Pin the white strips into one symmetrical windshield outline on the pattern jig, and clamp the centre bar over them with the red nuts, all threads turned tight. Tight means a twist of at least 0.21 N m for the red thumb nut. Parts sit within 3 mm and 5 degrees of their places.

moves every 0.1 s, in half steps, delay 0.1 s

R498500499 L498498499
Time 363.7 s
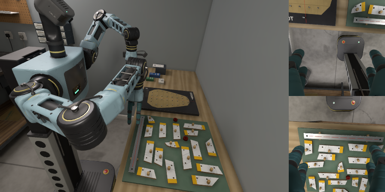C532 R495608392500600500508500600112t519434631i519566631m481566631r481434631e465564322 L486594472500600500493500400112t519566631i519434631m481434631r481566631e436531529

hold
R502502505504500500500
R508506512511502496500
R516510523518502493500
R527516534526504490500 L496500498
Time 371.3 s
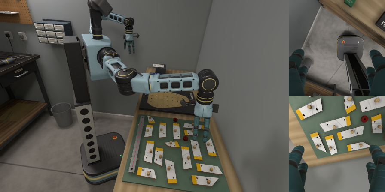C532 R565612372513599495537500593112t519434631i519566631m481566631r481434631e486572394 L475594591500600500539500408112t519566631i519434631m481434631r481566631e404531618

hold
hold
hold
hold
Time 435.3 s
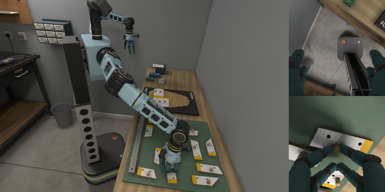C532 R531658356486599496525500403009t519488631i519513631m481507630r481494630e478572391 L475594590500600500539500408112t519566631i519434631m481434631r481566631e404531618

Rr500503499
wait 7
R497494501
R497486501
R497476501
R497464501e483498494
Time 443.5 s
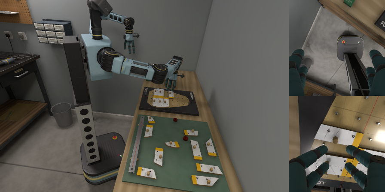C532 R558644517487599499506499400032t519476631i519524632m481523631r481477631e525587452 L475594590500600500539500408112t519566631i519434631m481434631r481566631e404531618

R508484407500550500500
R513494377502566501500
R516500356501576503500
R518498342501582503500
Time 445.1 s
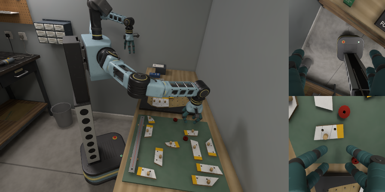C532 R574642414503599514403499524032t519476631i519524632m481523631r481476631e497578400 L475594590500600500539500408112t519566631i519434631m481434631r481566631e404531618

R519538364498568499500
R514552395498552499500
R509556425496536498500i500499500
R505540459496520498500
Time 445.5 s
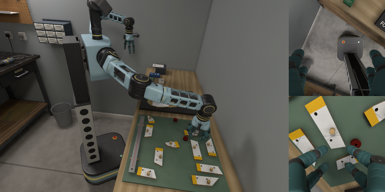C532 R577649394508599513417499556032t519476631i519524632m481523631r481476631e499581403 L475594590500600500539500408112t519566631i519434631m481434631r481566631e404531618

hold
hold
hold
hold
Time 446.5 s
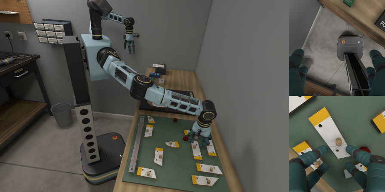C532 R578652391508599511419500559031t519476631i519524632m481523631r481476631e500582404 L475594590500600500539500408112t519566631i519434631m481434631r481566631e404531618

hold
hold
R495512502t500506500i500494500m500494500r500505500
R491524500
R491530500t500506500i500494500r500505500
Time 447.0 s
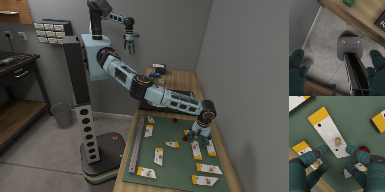C532 R578653392508599511419500559026t519479631i519521632m481521631r481478631e500583404 L475594590500600500539500408112t519566631i519434631m481434631r481566631e404531618

R494526499t500506500i500494500m500494500r500505500
R497518501t500506500i500494500m500494500r500505500
R497512501t500506500i500494500r500505500
Rt500506500i500494500m500494500r500505500
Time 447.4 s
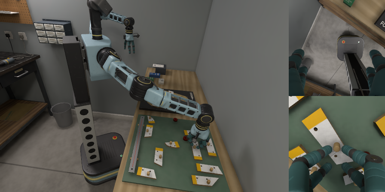C532 R577658391508599511419500559012t519486631i519514632m481514631r481484631e500584404 L475594590500600500539500408112t519566631i519434631m481434631r481566631e404531618

Rt500501500i500498500m500494500r500505500
Ri500499499m500494500r500505500
Rt500500499m500494500r500505500
Rm500495500r500505500
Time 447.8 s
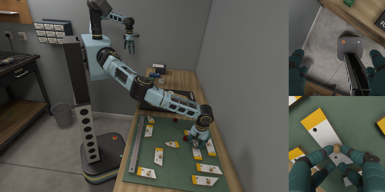C532 R577658391508599511419500559010t519487632i519513632m481509631r481489631e500584404 L475594590500600500539500408112t519566631i519434631m481434631r481566631e404531618

Rr500505500
Rt500503499i500495499m500497499r500503499
Rt500505498i500493497m500495497r500504497
Ri500493498
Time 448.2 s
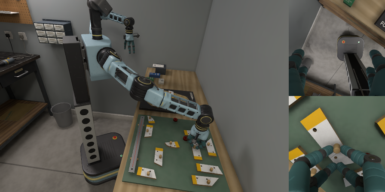C532 R577658391508599511419500559009t519487631i519513631m481506632r481492631e500584404 L475594590500600500539500408112t519566631i519434631m481434631r481566631e404531618

Rr500504498
hold
Rt500504499
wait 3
R497496501
R497492501
R497486501
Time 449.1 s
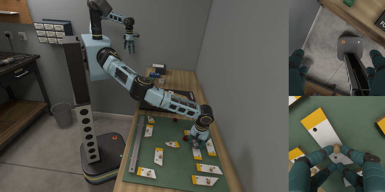C532 R577658391508599511419500559009t519488631i519513632m481505631r481492631e500584404 L475594590500600500539500408112t519566631i519434631m481434631r481566631e404531618

R497476501
R497464501
R497452501
R496444500
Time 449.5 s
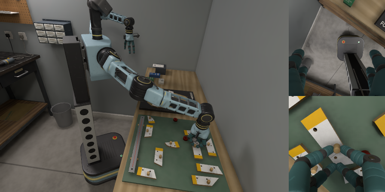C532 R577654391509599511419500559009t519488631i519513632m481505631r481492631e499582403 L475594590500600500539500408112t519566631i519434631m481434631r481566631e404531618

R496452500
R496462505
R494462517
R493458536
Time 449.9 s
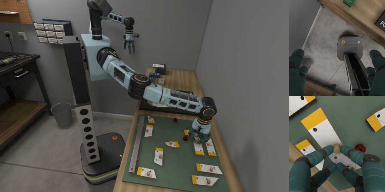C532 R577647391509599511419500559009t519488631i519513632m481505631r481492631e498580402 L475594590500600500539500408112t519566631i519434631m481434631r481566631e404531618

R488466562
R483480591
R478492619
R474498642502502501500
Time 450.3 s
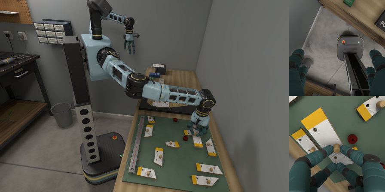C532 R575642403509599511419501559009t519488631i519513632m481505631r481492631e494577399 L475594590500600500539500408112t519566631i519434631m481434631r481566631e404530618

R473498654
R472498661
R472498661
R472500661502500501500e534512522
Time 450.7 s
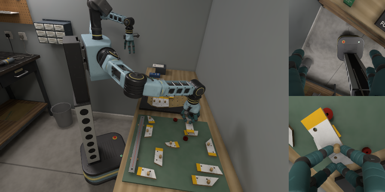C532 R571642428509599510420501560009t519488631i519513632m481505631r481492631e494578399 L475594590500600500539500408112t519566631i519434631m481434631r481566631e404530618

R472498661e544516533
R472498661e550518540
R472498661e557520549
R471498658502502501500e558526557
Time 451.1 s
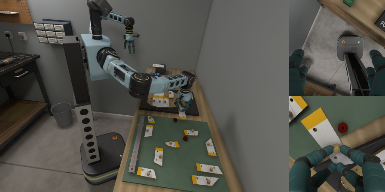C532 R567642455508599510420501560009t519488631i519513632m481505631r481492631e502580405 L475594590500600500539500408112t519566631i519434631m481434631r481566631e404530618

R471498658e562524567
R471498658e563528579
R473498659e563526589
R473498659
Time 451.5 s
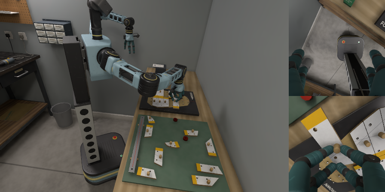C532 R563642482508599511420500561009t519488631i519513632m481505631r481492631e513585418 L475594590500600500539500408112t519566631i519434631m481434631r481566631e404531618

R471498658
R473500654
R474502642
R479510622501502498500
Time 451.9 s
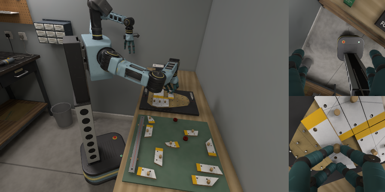C532 R558642509508599511420500561009t519488631i519513632m481505631r481492631e521588436 L475594590500600500539500408112t519566631i519434631m481434631r481566631e404531618

R481520592
R486530566
R491528535
R496520514
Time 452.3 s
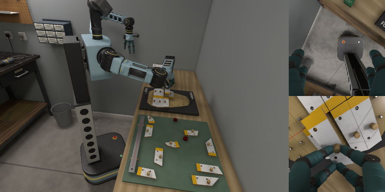C532 R556646525508599510421500561009t519488631i519513632m481505631r481492631e523591448 L475594590500600500539500408112t519566631i519434631m481434631r481566631e404531618

hold
hold
hold
hold
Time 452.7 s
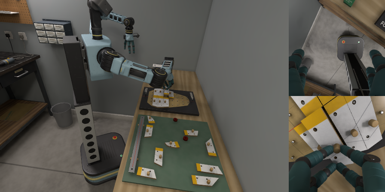C532 R555647526509599511421500561009t519488631i519513632m481505631r481492631e523592448 L475594590500600500539500408112t519566631i519434631m481434631r481566631e404531618

hold
hold
R499500497
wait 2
R497510497499498502500
R497520497497496503500
R497526497
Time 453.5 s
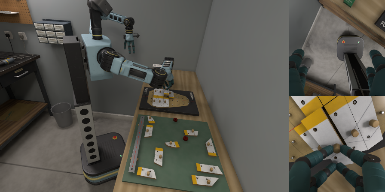C532 R555648526508599511421500561009t519488631i519513632m481505631r481492631e523592448 L475594590500600500539500408112t519566631i519434631m481434631r481566631e404531618

R496522498
R496518498i500493497
R498514499
R498512499
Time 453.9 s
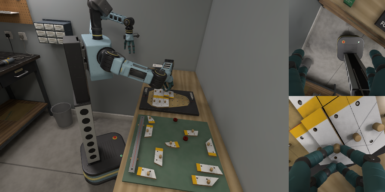C532 R555652526507599509420500560009t519488631i519513632m481505631r481492631e523593449 L475594590500600500539500408112t519566631i519434631m481434631r481566631e404531618

R498512499
R499512497
R499510497
hold
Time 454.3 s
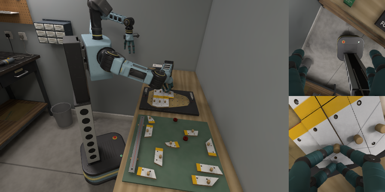C532 R555655526507599509420500560009t519488631i519512631m481505631r481492631e523594449 L475594590500600500539500408112t519566631i519434631m481434631r481566631e404531618

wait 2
Rt500503499i500495498m500497499r500503499
R498496499t500501500i500498500m500499500r500501500
R498490499t500499500i500501500m500501500r500499500
R498478499t500497500i500503500m500503500r500497500
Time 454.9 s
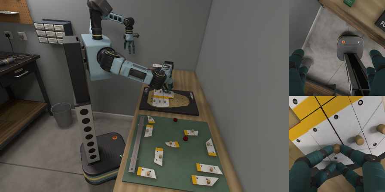C532 R555655526507599509420500560010t519487631i519513632m481506631r481492631e523594449 L475594590500600500539500408112t519566631i519434631m481434631r481566631e404531618

R499462497t500495500i500505500m500505500r500495500
R499450497t500487499i500513499m500517500r500486500
R498454499t500491500i500509500r500487500
R497464497
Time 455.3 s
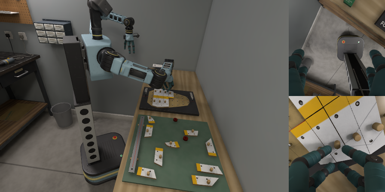C532 R555650525507599510420500560021t519481631i519518632m481511631r481487631e523593449 L475594590500600500539500408112t519566631i519434631m481434631r481566631e404531618

R492468483500494500500i500501500
R485466465502486501500
R473472438503474499500t500501500
R460482412503462499500
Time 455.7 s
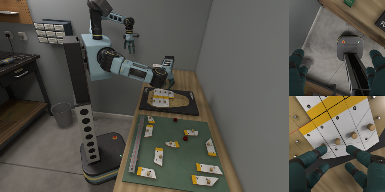C532 R554643522507599510417500556032t519476631i519524631m481523631r481477631e523590443 L475594590500600500539500408112t519566631i519434631m481434631r481566631e404531618

R447494382504452500500
R437498360504442500500
R432500347504438500500
R429498344504436500500
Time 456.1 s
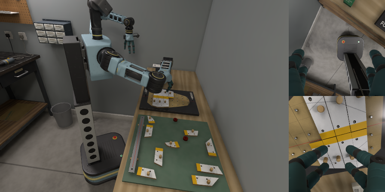C532 R545642503505599515405500531031t519477631i519524631m481523631r481477631e514587420 L475594590500600500539500408112t519566631i519434631m481434631r481566631e404531618

R430500342506434501500
R430498342505434502500
R430498342505434502500
R429498339505434502500
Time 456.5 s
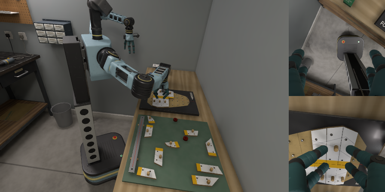C532 R535642480500598519400501498031t519477631i519524631m481523631r481477631e499580402 L475594590500600500539500408112t519566631i519434631m481434631r481566631e404531618

R429498339505434504500e359430439
R432498338505434504500
R432498338506436505500
R433502341506436505500
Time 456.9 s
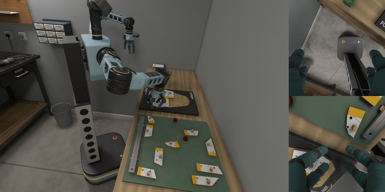C532 R523641449491597521410501456031t519477631i519524631m481523631r481477631e469565390 L475594590500600500539500408112t519566631i519434631m481434631r481566631e404530618

R439520352505442504500
R448540372503448503500
R459554401500460504500
R471554428500470504500
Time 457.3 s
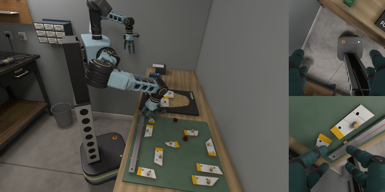C532 R514644428483596520427501432031t519477631i519524631m481523631r481477631e459561389 L475594590500600500539500408112t519566631i519434631m481434631r481566631e404530618

R482538457
hold
R494504493498498499500
hold
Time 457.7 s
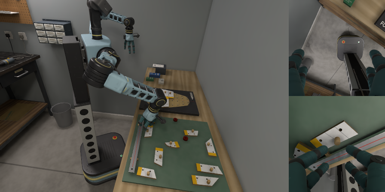C532 R510652418478596518436500423031t519477631i519524631m481523631r481477631e458560389 L475594590500600500539500408112t519566631i519434631m481434631r481566631e404530618

hold
hold
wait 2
R498500504
hold
